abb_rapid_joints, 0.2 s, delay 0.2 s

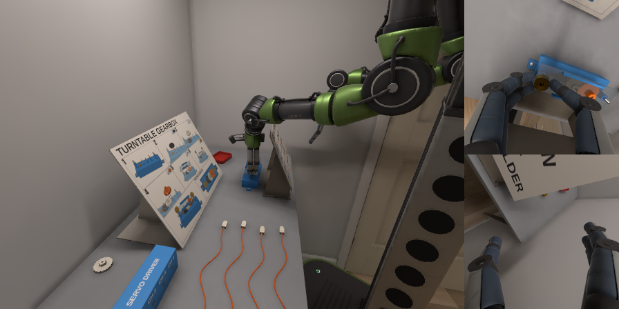R joints -15 -31 119 0 -83 0, 356 -147 182, 68 19 -71, 68 18 71, 126, tips 0 -75 146, 12 74 147, -12 74 147. L joints -2 -15 94 33 -54 123, 399 161 84, -1 1 -100, 70 -72 -1, 21, tips 0 20 145, 12 -18 146, -12 -18 146. Torso joints 837. Base. Camera -22 749 443, 61 -69 -39, -75 -66 1
T_ROB_R: MoveAbsJ [-14.8,-31.4,119.5,0.2,-83.1,-0.3], vmax, fine, tool0;
T_ROB_R: g_MoveTo 126.1;
T_ROB_R: Set_thumb [0.0,-74.9,145.6];
T_ROB_R: Set_index [11.5,73.6,146.7];
T_ROB_R: Set_middle [-11.5,73.7,146.7];
T_ROB_L: MoveAbsJ [-2.3,-14.6,94.3,32.8,-53.9,123.1], vmax, fine, tool0;
T_ROB_L: g_MoveTo 21.4;
T_ROB_L: Set_thumb [0.0,20.4,145.5];
T_ROB_L: Set_index [11.5,-18.3,146.1];
T_ROB_L: Set_middle [-11.5,-17.9,146.5];
Set_torso [836.8];
Set_base [0.0,0.0,0.0];

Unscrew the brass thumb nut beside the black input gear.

T_ROB_R: Set_thumb [0.0,-74.8,145.6];
T_ROB_L: MoveAbsJ [1.2,-5.3,85.6,38.6,-91.3,73.6], vmax, fine, tool0;
T_ROB_L: g_MoveTo 28.8;
T_ROB_L: Set_thumb [0.0,23.4,145.4];
T_ROB_L: Set_index [11.5,-21.9,146.0];
T_ROB_L: Set_middle [-11.5,-22.5,146.4];
Set_base [0.1,-0.2,0.0];
